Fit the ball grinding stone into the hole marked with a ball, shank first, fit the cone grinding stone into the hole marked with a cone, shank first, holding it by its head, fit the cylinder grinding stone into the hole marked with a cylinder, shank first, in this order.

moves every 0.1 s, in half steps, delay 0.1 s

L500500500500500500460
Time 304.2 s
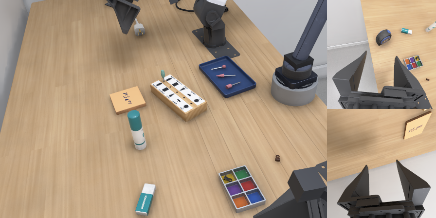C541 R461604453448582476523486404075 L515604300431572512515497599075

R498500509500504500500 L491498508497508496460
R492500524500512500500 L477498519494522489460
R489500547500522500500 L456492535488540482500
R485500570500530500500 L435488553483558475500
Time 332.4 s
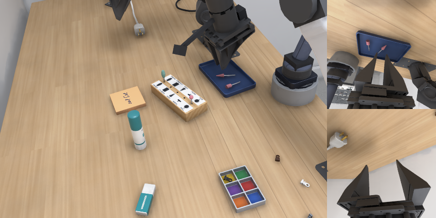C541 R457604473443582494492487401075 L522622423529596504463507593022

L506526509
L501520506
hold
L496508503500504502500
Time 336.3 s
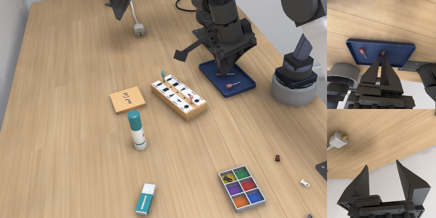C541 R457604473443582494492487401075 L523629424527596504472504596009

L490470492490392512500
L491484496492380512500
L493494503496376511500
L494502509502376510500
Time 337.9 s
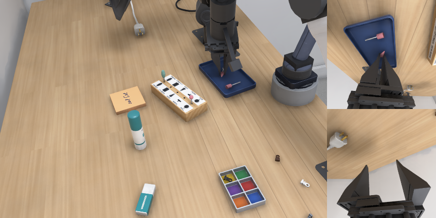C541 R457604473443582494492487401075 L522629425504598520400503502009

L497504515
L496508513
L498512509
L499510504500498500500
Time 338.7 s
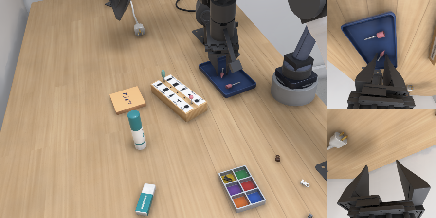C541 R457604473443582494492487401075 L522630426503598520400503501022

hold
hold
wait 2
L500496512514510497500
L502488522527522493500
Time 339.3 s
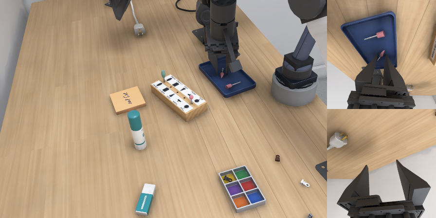C541 R457604473443582494492487401075 L522630426503598520400503501022

L505478527543534490500
L504468534555544489500
L504470530557544489500
L503476526555542489500
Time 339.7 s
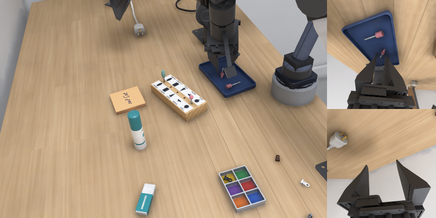C541 R457604473443582494492487401075 L523628426512593535401507515022

L502482522547536491500
L501488516539528492500
L498490513529520494500
L500492510
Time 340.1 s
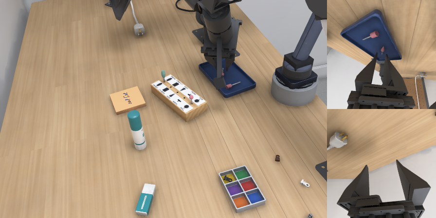C541 R457604473443582494492487401075 L523627426521586547404508528022

L500492510
L500492508
hold
hold
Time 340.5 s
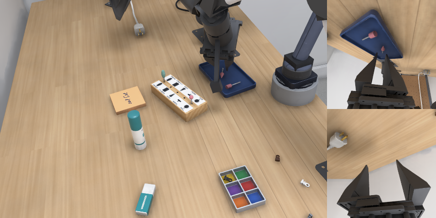C541 R457604473443582494492487401075 L523627427524583551405508532022

hold
L497498507507502503500
L496502509
L495508507
L495512507
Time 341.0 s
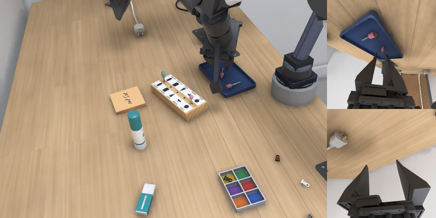C541 R457604473443582494492487401075 L523628427523582552405507532022

L497512505
L499510504
hold
L499504506
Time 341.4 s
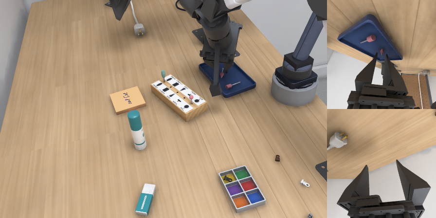C541 R457604473443582494492487401075 L523629427523582552405506532022

L499502506502502500500
L499502504
hold
hold
hold
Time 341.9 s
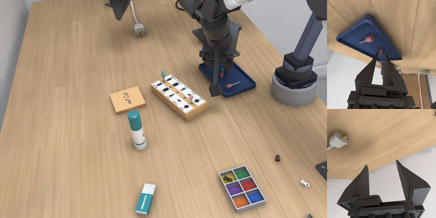C541 R457604473443582494492487401075 L522630427523582552405506532022

L501502504502502500500
L501504504
L500506502
L500508502
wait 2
L501504504
hold
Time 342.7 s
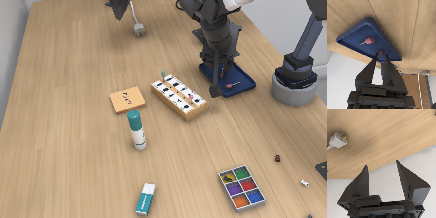C541 R457604473443582494492487401075 L522630427523582552405506532022

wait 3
L503502504
L505502505504502499496
L507502505
hold
hold
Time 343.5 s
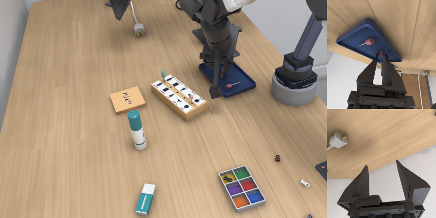C541 R457604473443582494492487401075 L523631427523582552406506532018

hold
hold
L501496506502502502495
hold
L501496504502502500488
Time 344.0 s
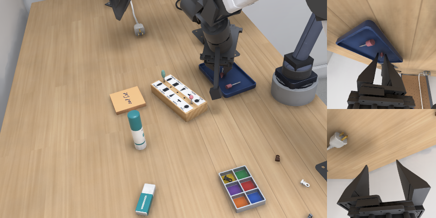C541 R457604473443582494492487401075 L523631427523582552406506533013

hold
hold
L501498504
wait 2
L500482488494504503500
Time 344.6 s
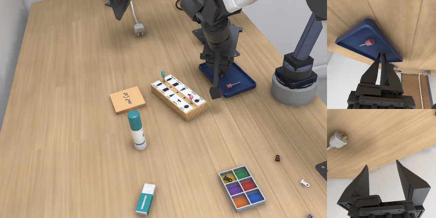C541 R457604473443582494492487401075 L523631427523582553406506533009

L495466473484506511500
L474448452471514530500
L452440432456524549500
L432446419443532566500
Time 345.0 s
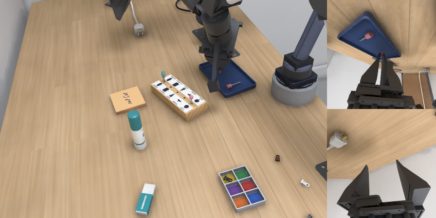C541 R457604473443582494492487401075 L521626426519585549406501535009

L420454412433540574500
L415460406425544578500
L413464409421548574500
L416462412418550571500
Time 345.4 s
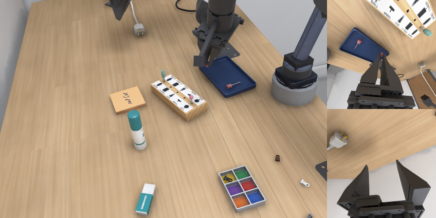C541 R457604473443582494492487401075 L510618417491597522418480554009

L415456421416552569500
L420448434415552565500
L423444448414552563500
L428444463414550559500
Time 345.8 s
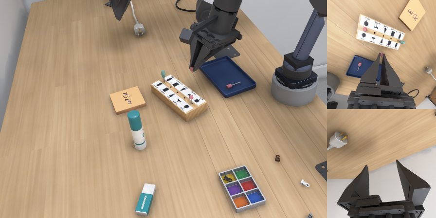C541 R457604473443582494492487401075 L501614410468595497436481575009

L436450474417548555500
L446468486426542549500
L456488496437536543500
L470516502453526531500
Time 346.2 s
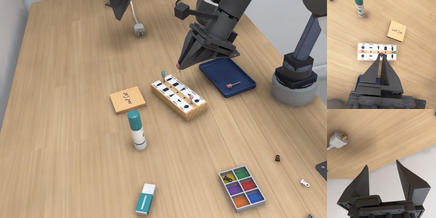C541 R457604473443582494492487401075 L494609407444579475457498590009

L480536504470518522500
L488538502482510514500
L492532500489506508500
hold
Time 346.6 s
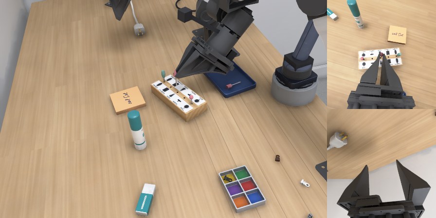C541 R457604473443582494492487401075 L492615406435569467465511593009

hold
hold
L496500501
hold
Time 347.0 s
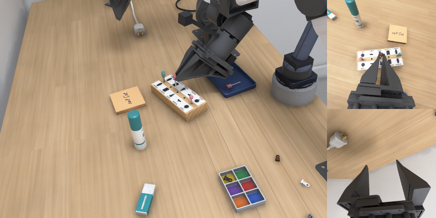C541 R457604473443582494492487401075 L491616406434568468465511593009

L498500500
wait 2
L500500498494502501500
L503502495492502500500
L503504495
hold
L502504498
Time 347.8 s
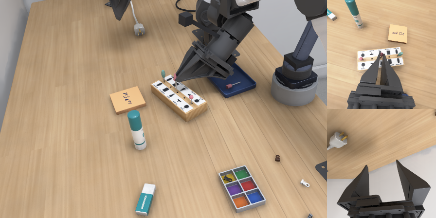C541 R457604473443582494492487401075 L492617406434568467466512593009

L498504500498502500500
hold
hold
hold
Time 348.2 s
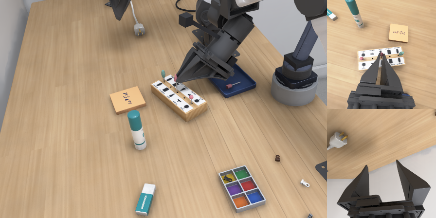C541 R457604473443582494492487401075 L492617406435568467466513593009

hold
hold
L498500502498500502500
hold
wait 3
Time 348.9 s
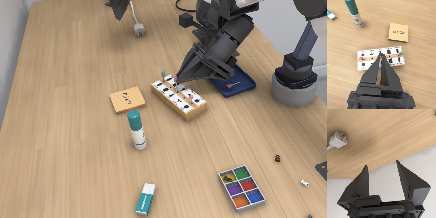C541 R457604473443582494492487401075 L492618406434568467466513593009

L500498500500500502500
hold
L500502500
L500506500
L498510500
L498512500
L498512500
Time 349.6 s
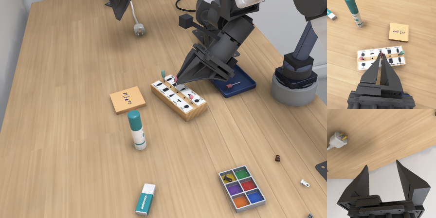C541 R457604473443582494492487401075 L492618406435568467466513593009

L498514502
L498514502
L498514502
hold
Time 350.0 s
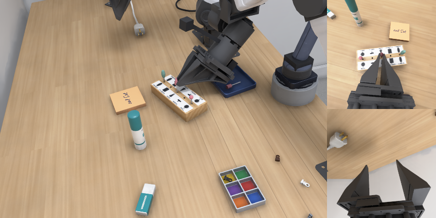C541 R457604473443582494492487401075 L492620406434568467466513593009

hold
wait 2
L500506500498500500500
L500508500496500499500
L500512502
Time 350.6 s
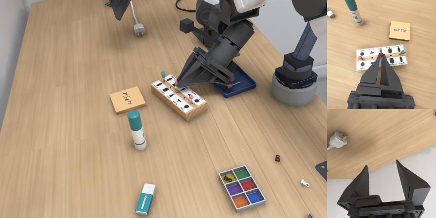C541 R457604473443582494492487401075 L492621406434567466466514593009

L501516504
L500516502
L500516502
L500512502500500500500
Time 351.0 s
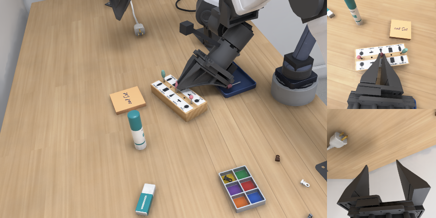C541 R457604473443582494492487401075 L492622406434567465467516593009

L500510502
hold
hold
L500510502502500500510
hold
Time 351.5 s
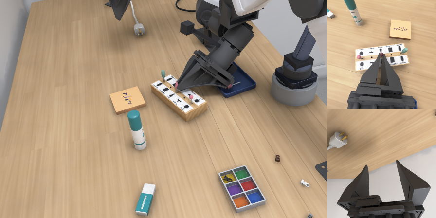C541 R457604473443582494492487401075 L492622406434566465467516593009

hold
hold
L500506502502500498500
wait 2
L512492498498500488500
L525480493495498476500
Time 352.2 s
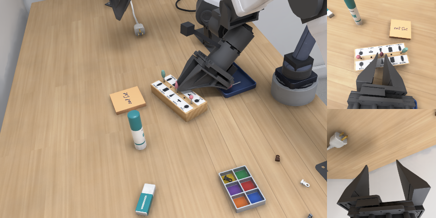C541 R457604473443582494492487401075 L492623406434566465467516593019

L543472490499496453500
L562472486507492431503
L579492487516490413500
L592518490523490400500
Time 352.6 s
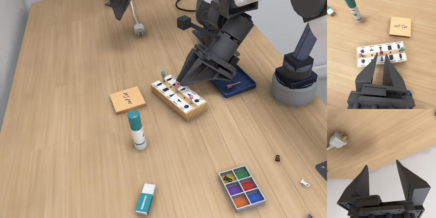C541 R457604473443582494492487401075 L494619407442574466467517593022

L601538497530490392500
L607546508536490391500
L612540521542490392500
L615530535547488395500
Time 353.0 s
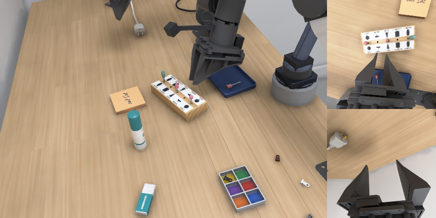C541 R457604473443582494492487401075 L505621405486596476469519593022

L612514544552486400500
L605500549554484408500
L591490548549484417500
L576484544546484430500
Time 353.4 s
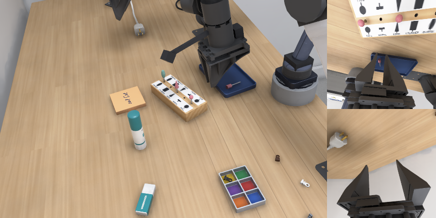C541 R457604473443582494492487401075 L516625408524597494469514594022

L560486535536486444500
L547494523526488456500
L535500512516492468500
L525506503508496478500
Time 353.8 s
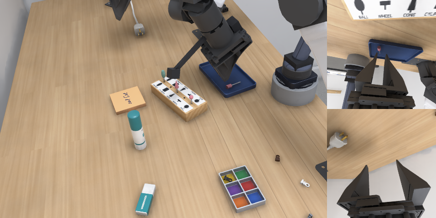C541 R457604473443582494492487401075 L523623413550586513465506593022

L518506501
hold
hold
L506502501
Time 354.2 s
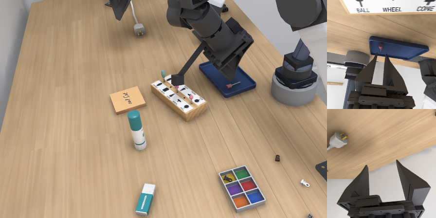C541 R457604473443582494492487401075 L526624413556581517463506593022

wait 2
L500510502502500498500
L498518500
L498524500
L498526500
